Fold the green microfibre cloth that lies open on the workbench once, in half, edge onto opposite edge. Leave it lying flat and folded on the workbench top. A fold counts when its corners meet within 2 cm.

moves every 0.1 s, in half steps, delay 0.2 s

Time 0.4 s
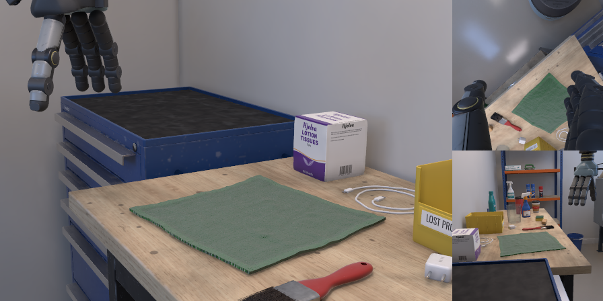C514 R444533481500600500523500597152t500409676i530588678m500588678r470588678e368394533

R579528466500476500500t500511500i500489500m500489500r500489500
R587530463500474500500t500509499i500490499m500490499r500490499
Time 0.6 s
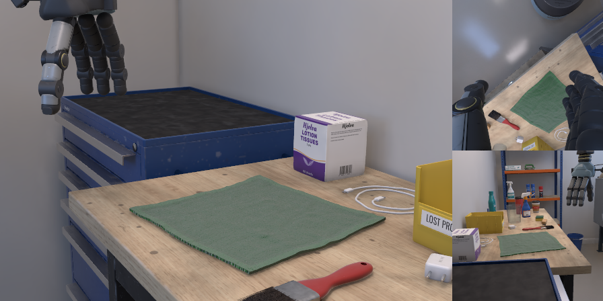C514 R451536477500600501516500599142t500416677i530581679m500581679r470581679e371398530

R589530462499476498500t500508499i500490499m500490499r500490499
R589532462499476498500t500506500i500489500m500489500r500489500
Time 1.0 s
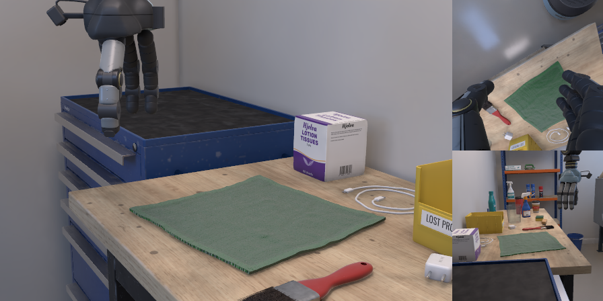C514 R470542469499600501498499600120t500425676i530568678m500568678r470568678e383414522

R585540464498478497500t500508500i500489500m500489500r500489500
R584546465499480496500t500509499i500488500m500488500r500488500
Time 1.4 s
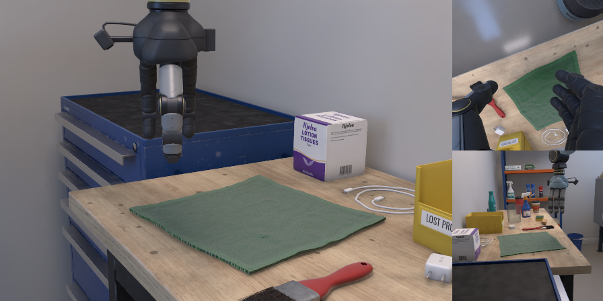C514 R486550463500600501484499599101t500432676i530557678m500557678r470557678e394434515

R570566471500494493500t500510500i500488500m500488500r500488500e546610491
R561568475498496494500t500510500i500488500m500488500r500488500e546610498
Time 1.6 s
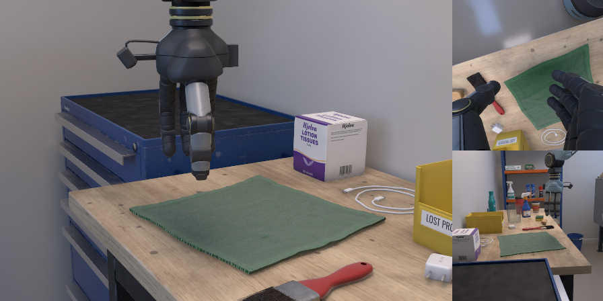C514 R496557459502600502479499598087t500438676i530548678m500548678r470548678e399446512

R552562479t500511500i500488500m500488500r500488500e540608500
R543552484t500510500i500495500m500495500r500495500e530602503
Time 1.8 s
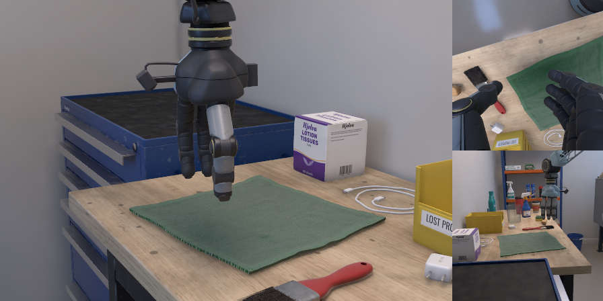C514 R501563457503600502478499597077t500442676i530543678m500543678r470543678e404458512

R532540486t500511500i500495500m500495500r500495500
R521528492t500511500
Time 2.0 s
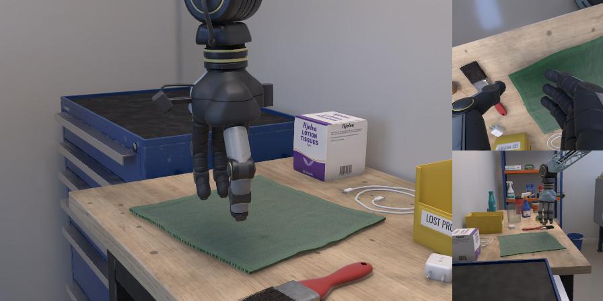C514 R505569455504600501478500597065t500448676i530537678m500537678r470537678e407470512

R510512497t500512500i500498500m500498500r500498500
Rt500502500i500498500m500498500r500498500
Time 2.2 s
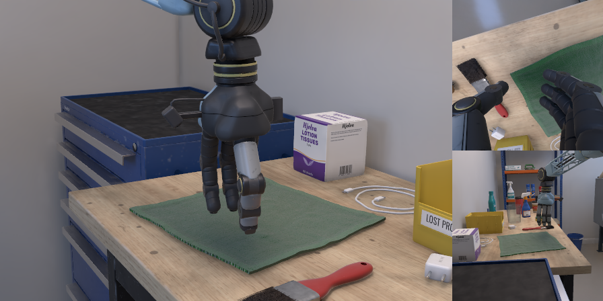C514 R508572454504600501478500597056t500455676i530535678m500535678r470535678e409478513

Rt500508498i500495499m500495499r500495499
Rt500502500i500499500m500499500r500499500
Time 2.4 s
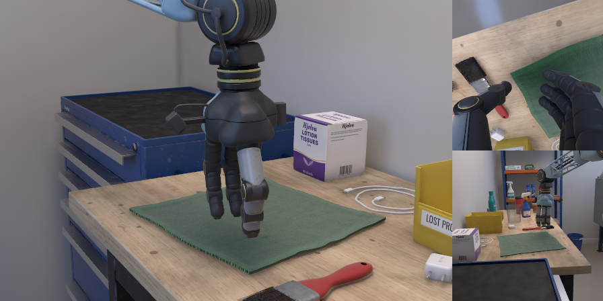C514 R508572454504600501478500597052t500459676i530534678m500534678r470534678e409479513

R499512498
R499536498500500503500t500508499i500498500m500498500r500498500
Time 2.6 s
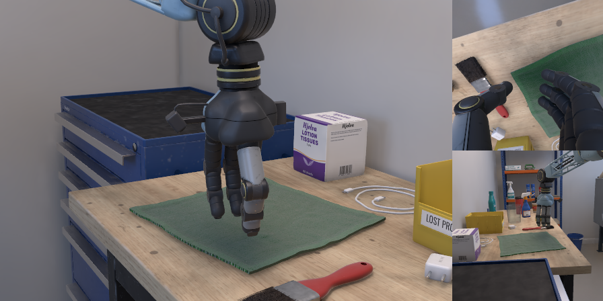C514 R508572454504600501478500597047t500461675i530532678m500532678r470532678e409478513

R499554498t500502500i500502500m500502500r500502500
R502560499500500503500
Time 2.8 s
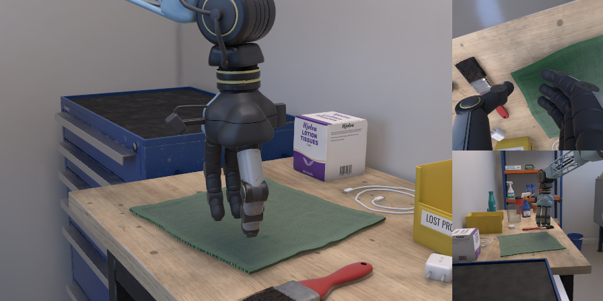C514 R508575453504600501478500597047t500462676i530533678m500533678r470533678e410482513

R500548500
R498534501
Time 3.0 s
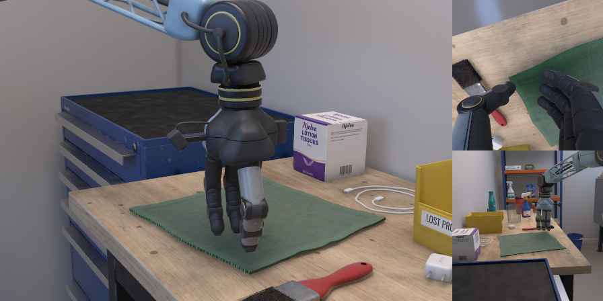C514 R508583453502600501478500597046t500464675i530534678m500534678r470534678e411489514

R500518500
R500506500
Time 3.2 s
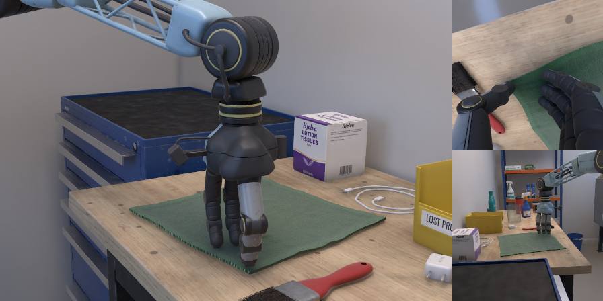C514 R508586453502600501478500597047t500464675i530534678m500534678r470534678e411493514

hold
hold
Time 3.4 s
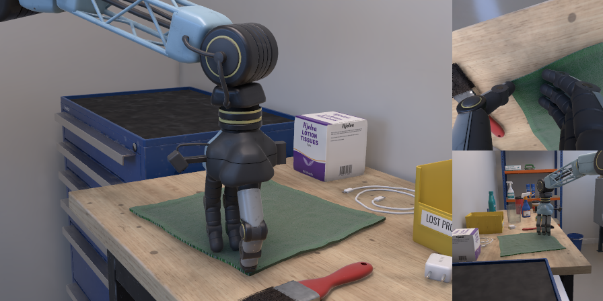C514 R508586453502600501478500597047t500464675i530534678m500534678r470534678e411494514

R500504500
R500506500
hold
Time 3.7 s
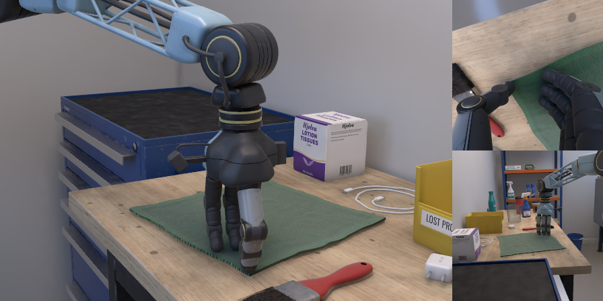C514 R508586453502600501478500597047t500464675i530534678m500534678r470534678e411494514

hold
R501504502t500503500i500497500m500497500r500497500
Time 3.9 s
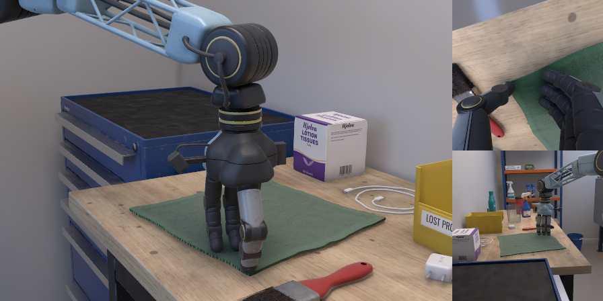C514 R508587453502600501478500597047t500464675i530534678m500534678r470534678e411495514

R501502504t500504500i500496500m500496500r500495500
R499502506m500496500
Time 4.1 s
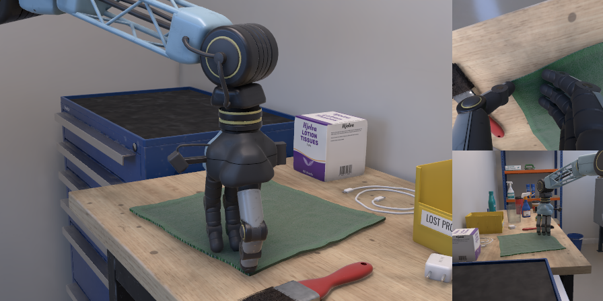C514 R508587454502600501478500597047t500464675i530534678m500534678r470534678e411495514

R499502506t500504500i500496500m500496500r500496500
Rt500504500i500496500m500496500r500495500
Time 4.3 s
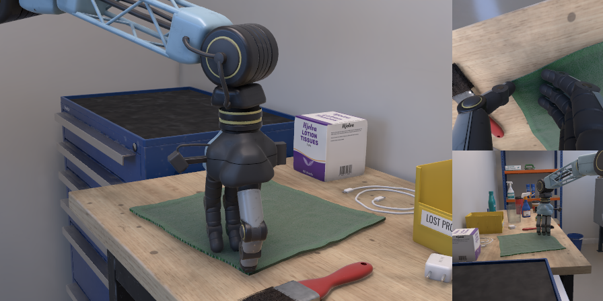C514 R508587454502600501478500597042t500466675i530532677m500532678r470532678e411492514

R499502506t500504500m500496500
R499502506t500504500i500497500m500496500r500496500
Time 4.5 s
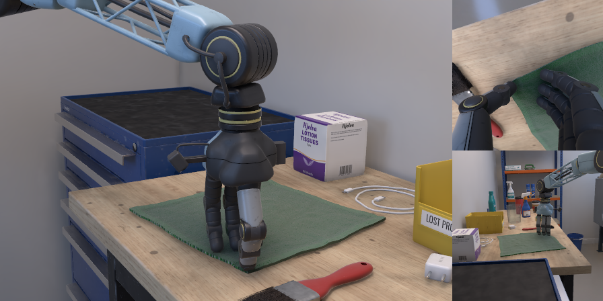C514 R508587455502600501478500597037t500468675i530529677m500529678r470529678e411491514

R499502506t500504500i500497501m500496500r500495500
R499502506t500504500i500497501m500496500
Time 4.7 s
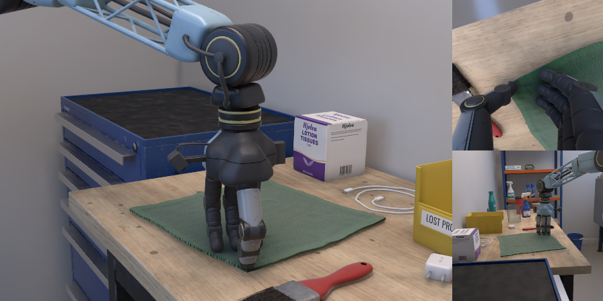C514 R508587455502600501478500597033t500470675i530527677m500527678r470526678e411489514

R499502506t500504500i500497501m500496500r500496500
R499502506t500504500i500496500m500496500r500495500
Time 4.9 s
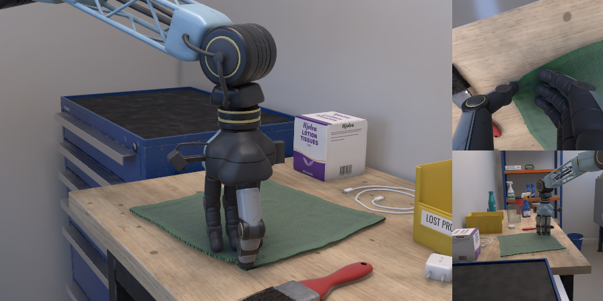C514 R508587456502600501478500597030t500472675i530526677m500525678r470525678e411487514

R499502506t500504500i500496500m500496500
R498502504t500504500i500496500r500496500
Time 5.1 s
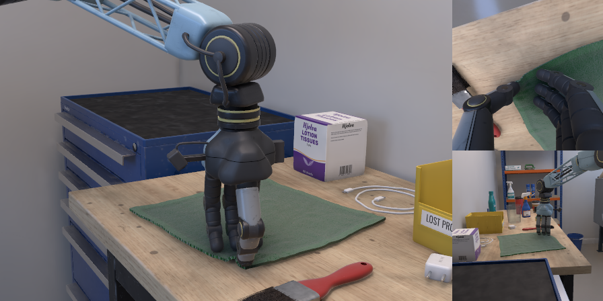C514 R507587456502600500478500597024t500475675i530523678m500522677r470522678e411486514

R498502504t500504501m500496501r500495500
R499502506t500504501i500497501
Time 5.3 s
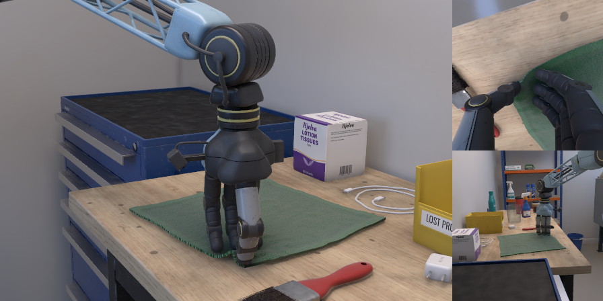C514 R507587457502600500478500597021t500476675i530521677m500521677r470520678e411485514

R499502506t500504500i500497500m500496500r500495500
R499502506t500505500i500497501m500495500r500495500
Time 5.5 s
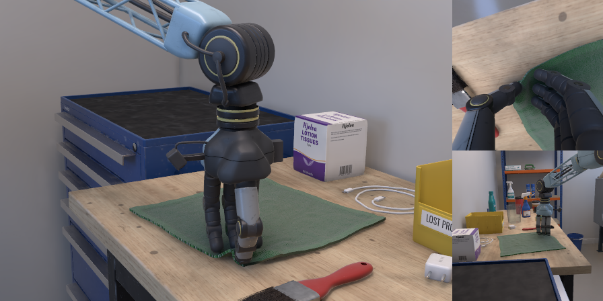C514 R507587457502600500478500597016t500479676i530518677m500518678r470517678e411484514

R499502506t500505500i500496501m500495500
Rt500505500
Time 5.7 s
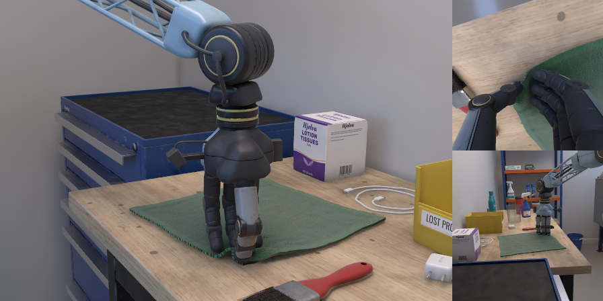C514 R507587458502600500478500597013t500480676i530517677m500517678r470515678e411483514

Rt500504498i500499499m500498499r500497499
R501492502t500512496i500495498m500494498r500493498
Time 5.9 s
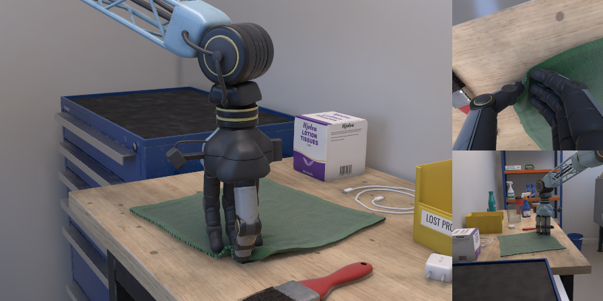C514 R507586458502600500478500597008t500483676i530514678m500514678r470513678e411482514

R498482504t500516493i500492497m500491497r500490497
R497468512t500513494i500494498m500493497r500492497
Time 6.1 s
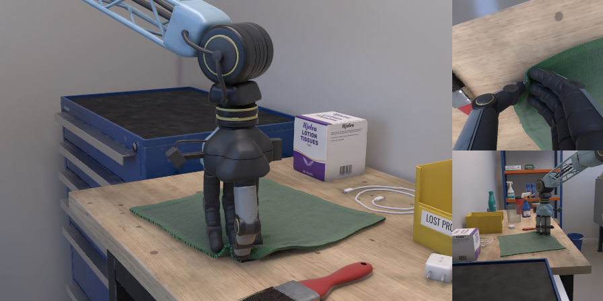C514 R507586459502600501478500597003t500486675i530513677m500513678r470511678e411481514

R496464518t500510496m500493498r500496499
R498474514t500506497i500500501m500493498r500501500
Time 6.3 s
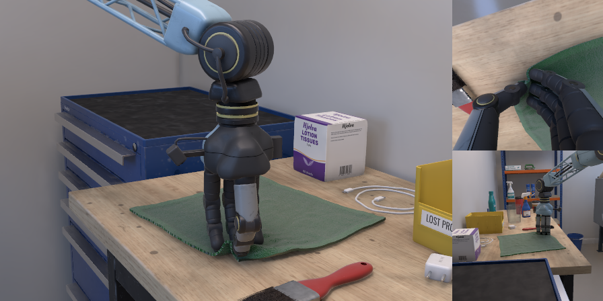C514 R506583460502600500478500597002t500489674i530508676m500513678r470505676e410477514

Rt500504499i500502502m500494499r500502502
Rt500502499i500503501m500495499r500503501
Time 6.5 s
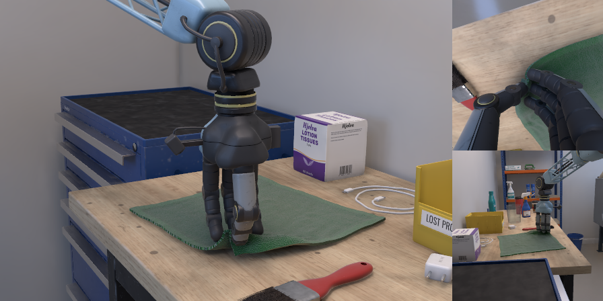C514 R506580461503600500478500597002t500489674i530507676m500514678r470504675e410472515

Rt500501500i500503501r500503501
Rt500501500m500496499r500502501
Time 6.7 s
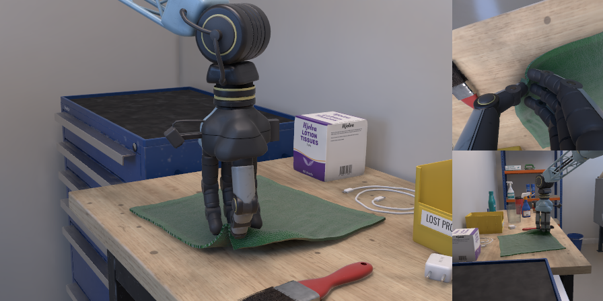C514 R506580461502600500478500597002t500488675i530509677m500514678r470505676e410472515

Rt500501500
Rr500501501
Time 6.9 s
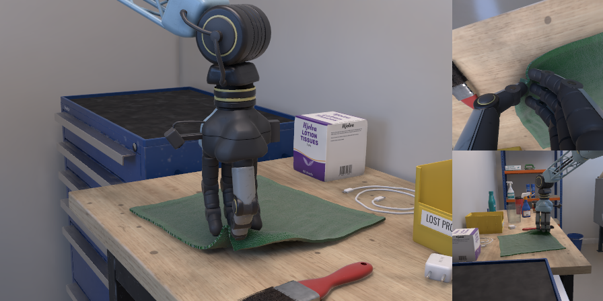C514 R506580461502600500478500597002t500488675i530510677m500514678r470507677e410472515

Rt500501500m500497499
Rt500499500
R498494511
R494486529
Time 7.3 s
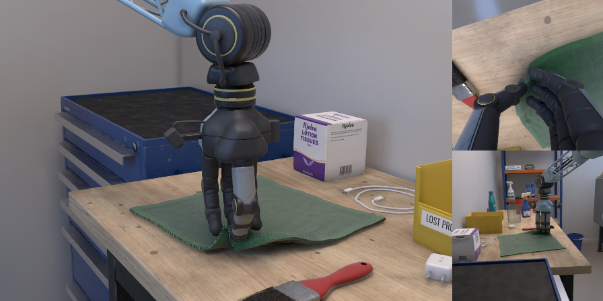C514 R506580461502600500478500597003t500487675i530511677m500513679r470508678e410472515

R490476550r500501500
R485470563500500503500i500501500
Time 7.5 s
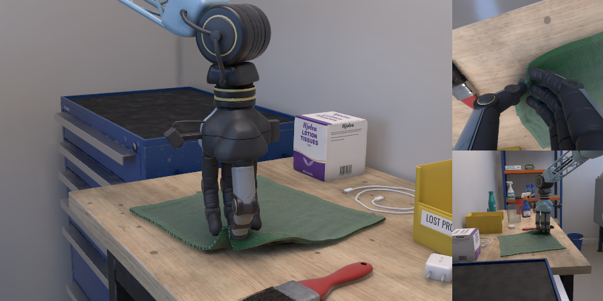C514 R506579464503600500478500597003t500486675i530511677m500513679r470508678e409468516

R483472572501500504500
R483478575501500504500
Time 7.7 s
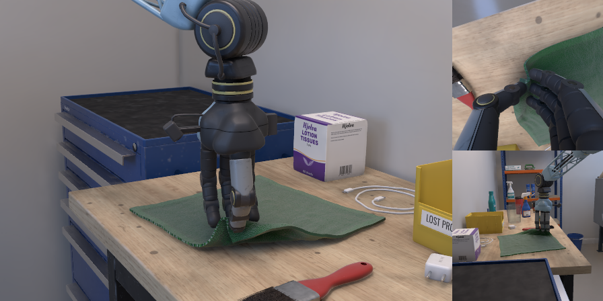C514 R505577469502600500478500597003t500486675i530511677m500513679r470508678e409460518

R483488577500498503500
R484496579
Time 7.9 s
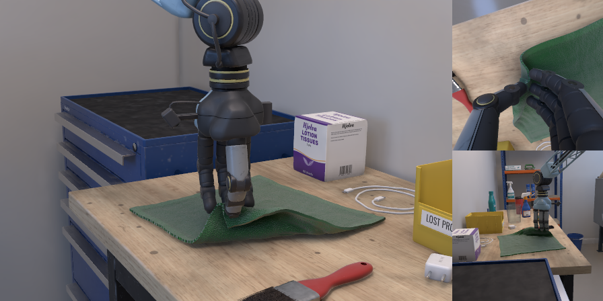C514 R503574476501600500478500597003t500486675i530511677m500513679r470509678e408452522

R483506577501496502500
R480510574501492502500
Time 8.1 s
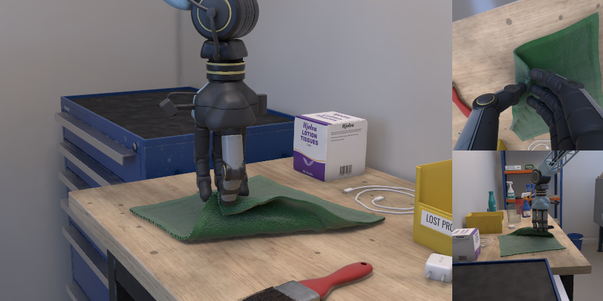C514 R501573487501600499477501597003t500486675i530512677m500513679r470509678e408446526

R473512565501484502500
R461508551500474500500
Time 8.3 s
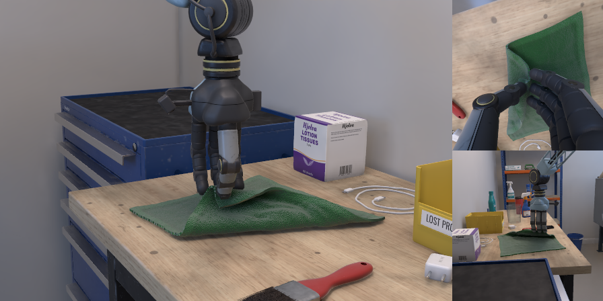C514 R499574493500600500475500597003t500486675i530512677m500513679r470509678e408442529

R457502532500468500500
R457496512501466502500e477466492
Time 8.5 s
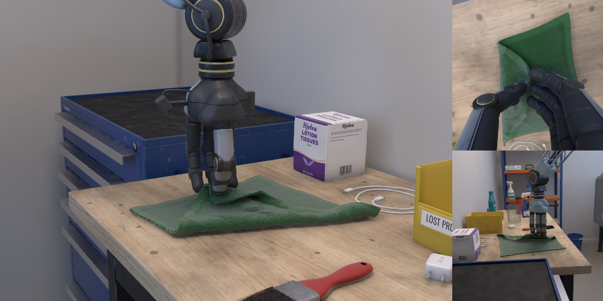C514 R496576499500600500469500595003t500486676i530512677m500513678r470509678e406437530

R462492498501464502500e475474483
R466488488501464502500e472476479
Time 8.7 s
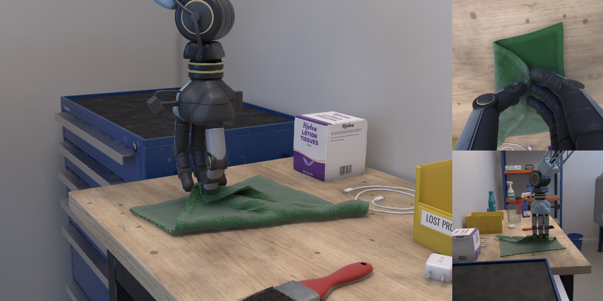C514 R490575502500600499454501589003t500486676i530512677m500513678r470509678e404434530

R468480484503464500500e471478477
R469478478501464502500e469480475
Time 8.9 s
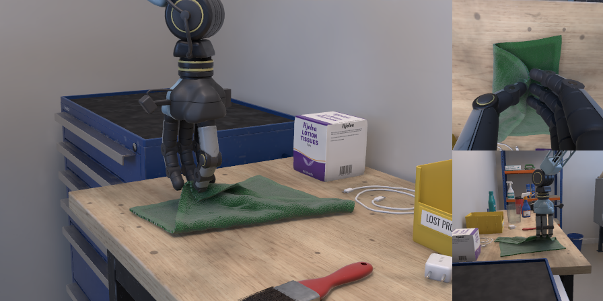C514 R487574501500600499443501582003t500486676i530512677m500512678r470509678e401431527

R472478476500464500500
R470478473500466500500
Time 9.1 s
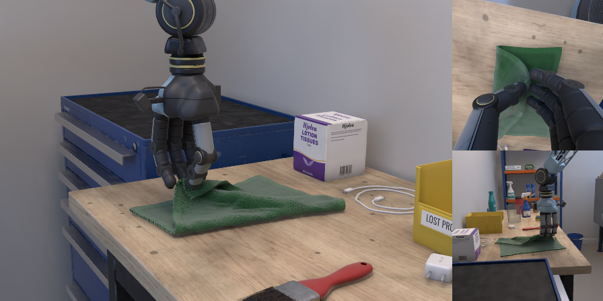C514 R483572499500600500432500574003t500486676i530512677m500512678r470509678e398429525

R467480472501466502500i500500501
R462486476501464502500
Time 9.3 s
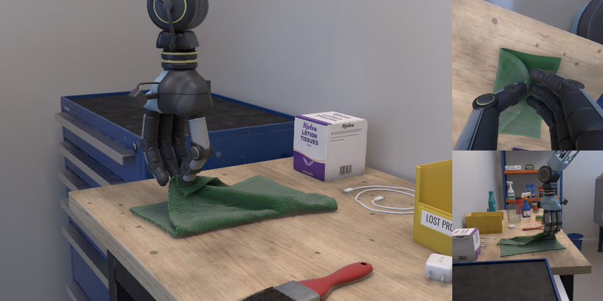C514 R480570496500600500423500564003t500486676i530512677m500512678r470509678e395427522

R458504486500466500500e461492457
R452530503500472500500e459504448
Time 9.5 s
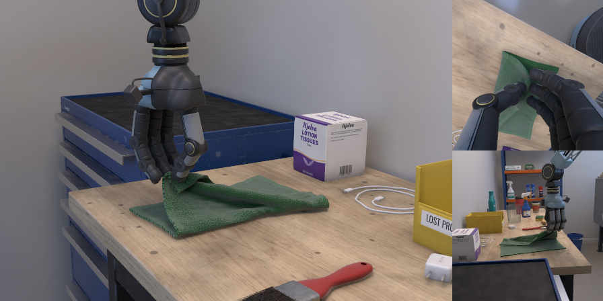C514 R476568494500600500416500553003t500486676i530512678m500512678r470509678e391425519

R456550515500482500500e468520447
R469556518500490500500e480528455
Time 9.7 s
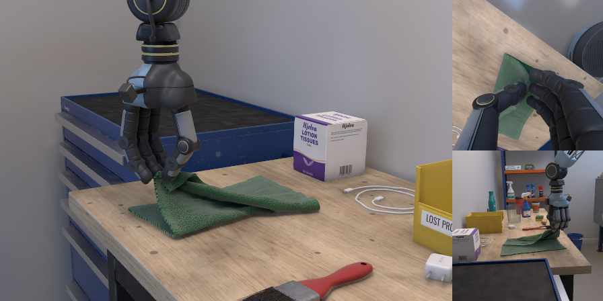C514 R471570493500600500410500544003t500486676i530512678m500512678r470509678e387425514

R479546515
R486536511
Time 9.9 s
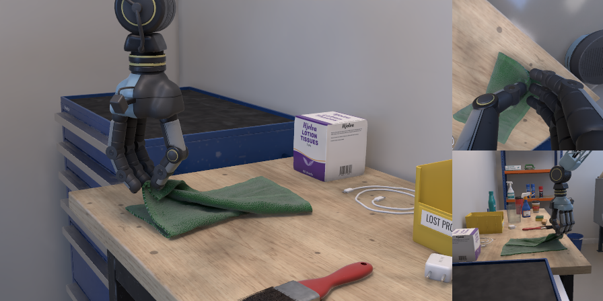C514 R469575495500600500409500541003t500486676i530512678m500512678r470509678e384428509

R494520505
R497510502500498500500
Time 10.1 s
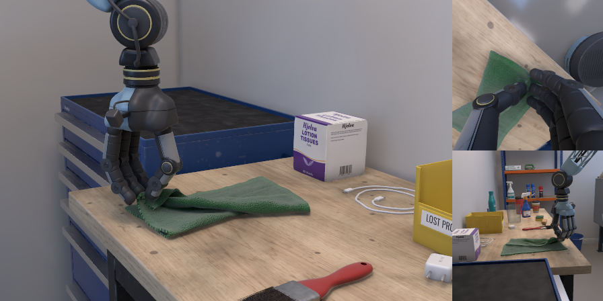C514 R466580496500600500408500540003t500486676i530512678m500512678r470509678e385430508

hold
R500500500
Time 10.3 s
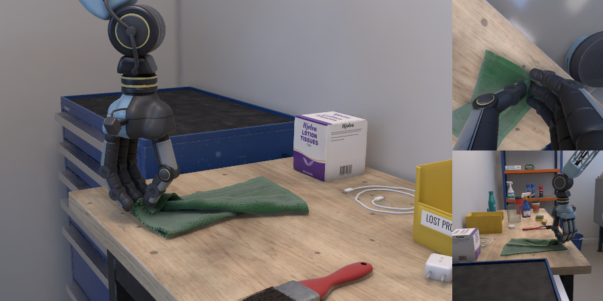C514 R466582497500600500408500539003t500486676i530512678m500512678r470509678e385430508

hold
Rt500499500i500502500m500501500r500502500
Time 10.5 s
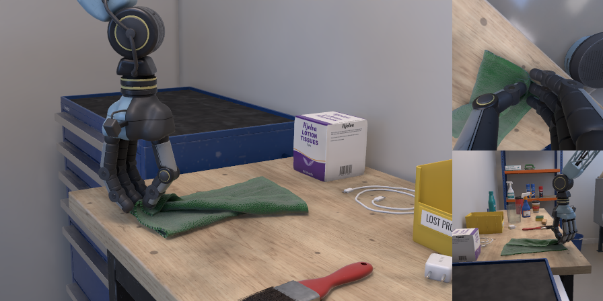C514 R466582497500600500408500539003t500486676i530512678m500512678r470509678e385430508

R498500501t500490501i500511500m500509500r500512501
R496500501t500481501i500519500m500516500r500521501
R494500502t500479500i500520500m500520500r500517500
